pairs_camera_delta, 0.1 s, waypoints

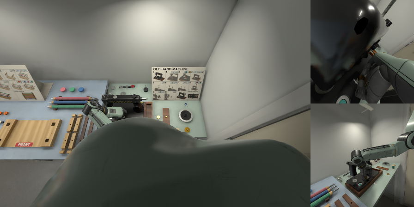R -278 100 976, 0 47 88, 97 -20 10, 9, tips 23 36 129, 24 74 131, 8 54 76, -14 52 68. Base. Camera 982, 0 -47 -88

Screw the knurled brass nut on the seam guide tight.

position x=+0 y=+0 z=+1 rotation rx=+0.1 ry=-6.4 rz=-12.2 grip=+3 thumb thumb_x=+0 thumb_y=-2 thumb_z=+0 index index_x=+0 index_y=+2 index_z=+0 middle middle_x=+0 middle_y=+0 middle_z=+0 ring ring_x=+0 ring_y=-1 ring_z=+0 | base forward=+0 left=+0 turn_left=+0.0
